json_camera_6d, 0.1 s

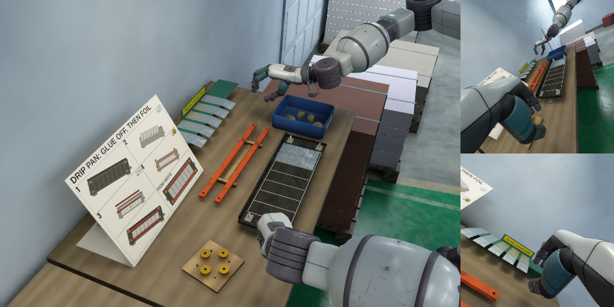R 117 -223 1573, -52 49 70, -76 -64 -11, 36, tips 21 30 153, 30 86 155, 6 86 154. L 99 229 978, -3 65 76, 20 75 -64, 34, tips 21 -31 153, 30 -85 155, 6 -85 154. Base. Camera 962, 0 -77 -64
{"right": {"position": [0.117, -0.223, 1.573], "rotation": [-0.395, 0.589, -0.705, -0.757, -0.643, -0.114], "gripper": 0.036, "thumb": [0.021, 0.030, 0.153], "index": [0.030, 0.086, 0.155], "middle": [0.006, 0.086, 0.154]}, "left": {"position": [0.099, 0.229, 0.978], "rotation": [0.980, -0.130, 0.149, 0.196, 0.745, -0.637], "gripper": 0.034, "thumb": [0.021, -0.031, 0.153], "index": [0.030, -0.085, 0.155], "middle": [0.006, -0.085, 0.154]}, "base": [0.000, 0.000, 0.000]}

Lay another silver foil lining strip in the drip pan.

{"right": {"position": [0.068, -0.230, 1.579], "rotation": [-0.395, 0.588, -0.706, -0.678, -0.705, -0.208], "gripper": 0.036, "thumb": [0.021, 0.030, 0.153], "index": [0.030, 0.086, 0.155], "middle": [0.006, 0.087, 0.155]}, "left": {"position": [0.099, 0.229, 0.978], "rotation": [0.980, -0.130, 0.149, 0.196, 0.746, -0.636], "gripper": 0.034, "thumb": [0.022, -0.031, 0.153], "index": [0.030, -0.085, 0.155], "middle": [0.006, -0.085, 0.154]}, "base": [0.000, 0.000, 0.000]}
